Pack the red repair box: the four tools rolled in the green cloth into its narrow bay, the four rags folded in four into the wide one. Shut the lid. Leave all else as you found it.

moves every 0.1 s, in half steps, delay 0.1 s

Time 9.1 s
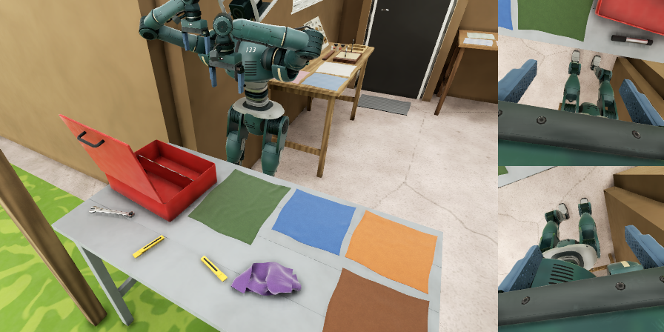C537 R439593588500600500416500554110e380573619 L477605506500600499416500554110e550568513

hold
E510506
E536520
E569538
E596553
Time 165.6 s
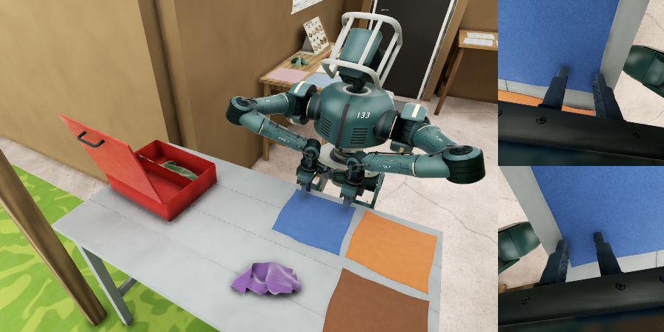C537 R553705471500600500446500416034e488621493 L590705451500600500554500584033e636616402

R501514502 L500514500
R500510500 L500510500
R500510500 L500510500
hold
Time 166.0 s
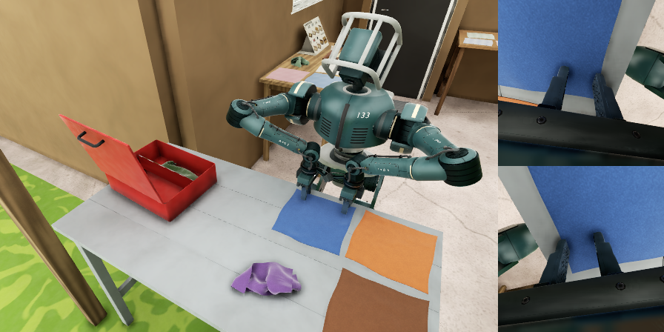C537 R553707471500600500446500416034e488622492 L590707451500600500554500584033e635618402

hold
hold
R499502498500500500495 L499504498500500500495
R497502497
R496502495500500500495 L497504497500500500495
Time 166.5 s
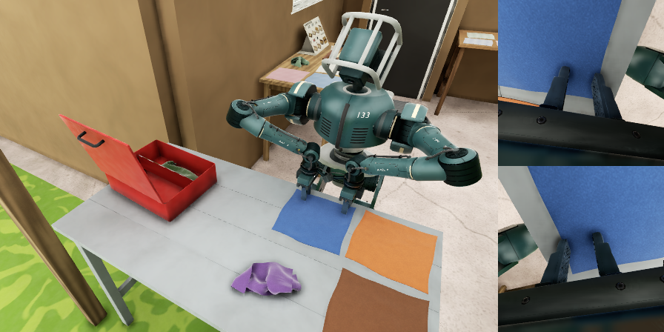C537 R553707471500600500446500416029e488623493 L590707451500600500554500584029e635618402

R496502495500500500495 L496504495500500500495
R496502495500500500494 L498504494500500500495
L498504494500500500495
R497502497500500500495 L498504494500500500495
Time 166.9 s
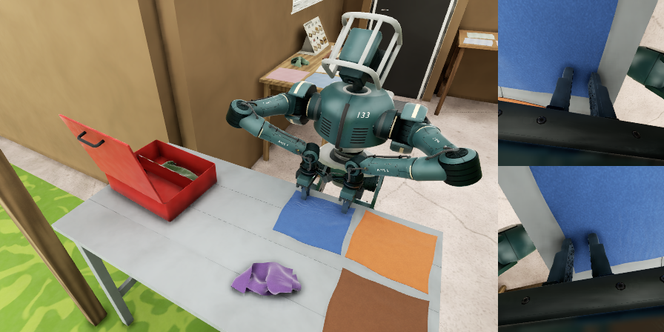C537 R553707471500600500446500416021e487623493 L589707450500600500554500584020e635618402

R496502495 L496504493500500500495
R498502494500500500496 L496504493500498500495
R496502493 L496504493500498500495
R495502491498500501496 L495504491500500500496
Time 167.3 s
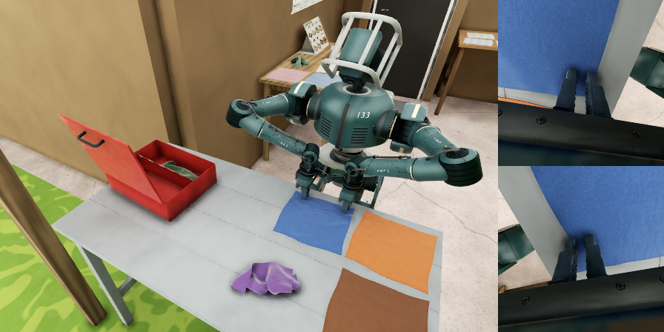C537 R552707470501600500446500416012e487623493 L589707449500600500554500584011e635618402

R492502491 L494504490500500500497
R493502492501500502497 L495504491498500501497
hold
R499502498500500500500 L499504498500500500497
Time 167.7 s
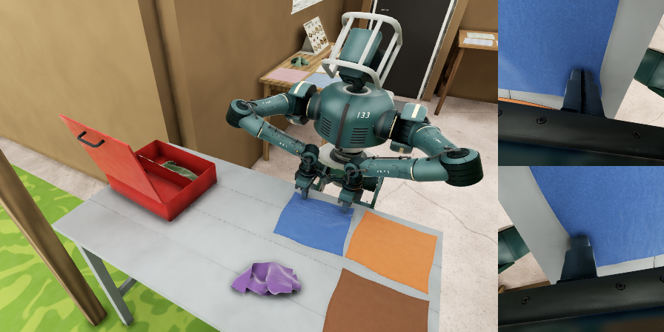C537 R551707469500600500446500416000e487623493 L588708448500600500554500584003e636618402

hold
hold
R502484496500500500511 L497486497500500500511
R502468490500500500524 L495468494500500500524
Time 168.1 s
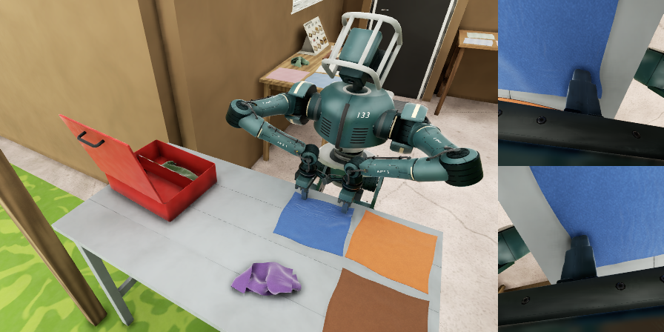C537 R552706468500600500446500416003e487622493 L588706448500600500554500584002e636617402

R497464481 L487464485
R488470471500500500524 L480470475500500500525
R479478460 L476478463
R473484457500500500518 L472484456500500500519e510486502
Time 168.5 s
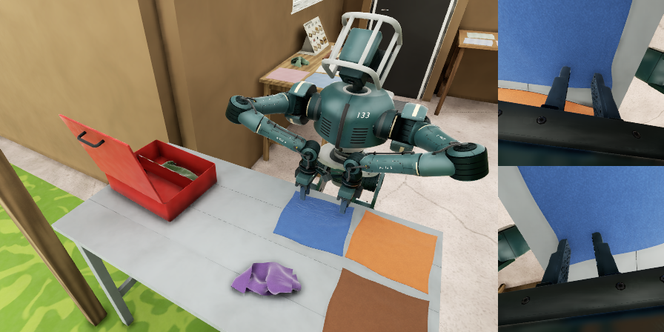C537 R549700462500600500446500416036e487619495 L584700443500600500554500584036e639614403

R472486456 L470488454
R472488456500500500515 L469488455500500500515
R472488456e503490500 L472488456
R476488460e502494499 L474488459
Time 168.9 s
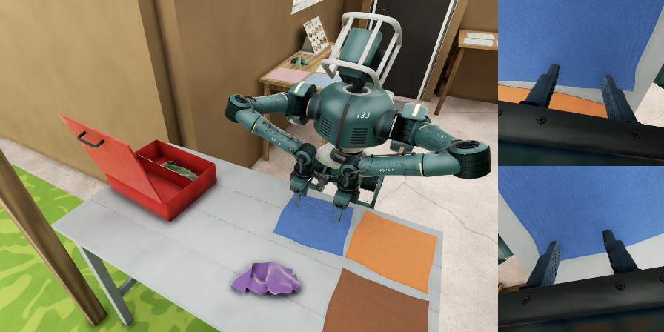C537 R543697453500600500446500416060e487618495 L578697433501600500554499584060e639613403

R485492473e502498499 L483492475
L492498491498500501500
hold
hold
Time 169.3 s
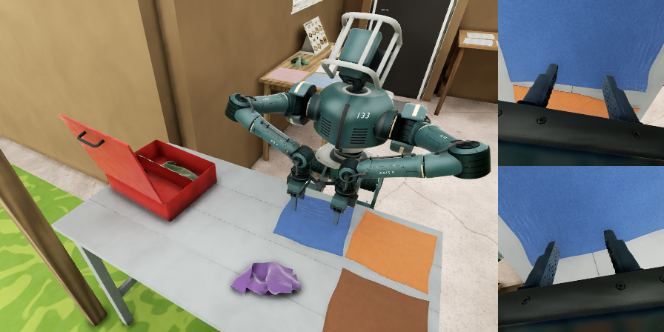C537 R541696449500600500446500416060e487618495 L575696430500600500554500584060e639613403

hold
hold
L501502502
R501502502
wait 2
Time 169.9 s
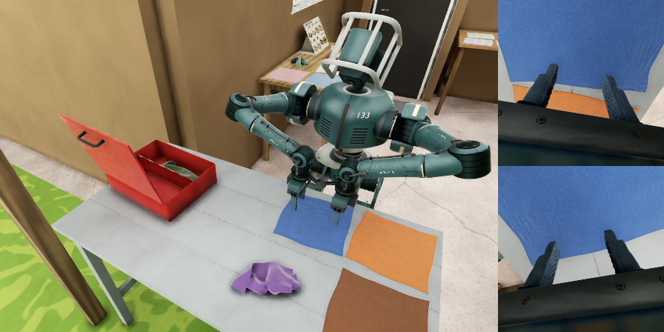C537 R541696450500600500446500416060e487618495 L576696430500600500554500584060e639613403

hold
R496512498500496500500 L503512500500496500500
R492524497500492500500 L504526499500492500500
R489532496500492500500 L505532496500492500500
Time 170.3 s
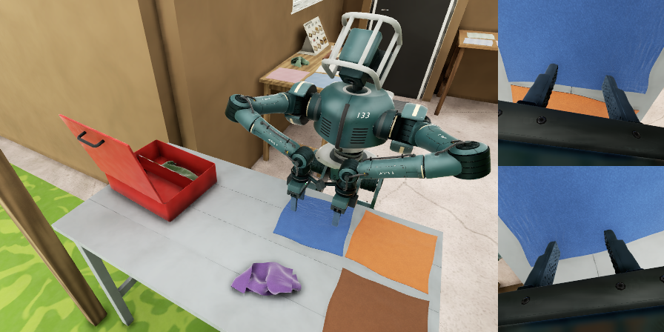C537 R540699449500600500449500414060e487619495 L576699430500600500552500586060e639614402

R489530496500492500500 L505530496500492500500
R490530498500492500500 L505528496500492500500
R492526497500494500500 L503526497500494500500
R496520498 L503520497500496500500
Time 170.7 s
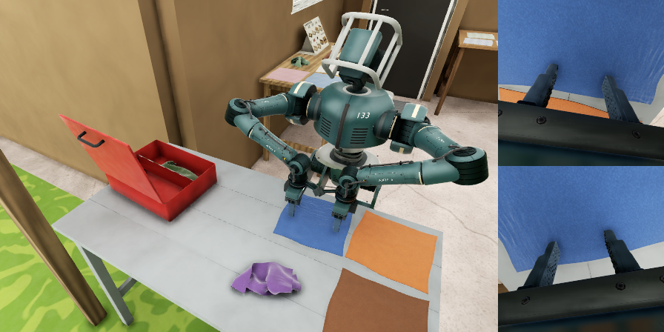C537 R538705449500600500453500412060e486623495 L577705429500600500547500588060e639617402

R499514498 L502514499
R500510500 L500510500
R500510500 L500510500
L500506500
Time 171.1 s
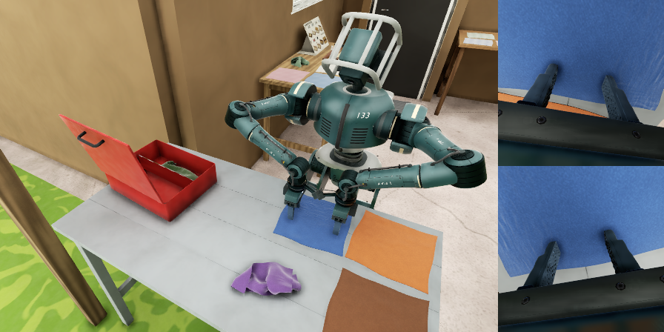C537 R538708449500600500453500411060e486625494 L577708429500600500546500589060e638619401

hold
hold
R500502500500500500496 L500504500500500500496
hold
hold
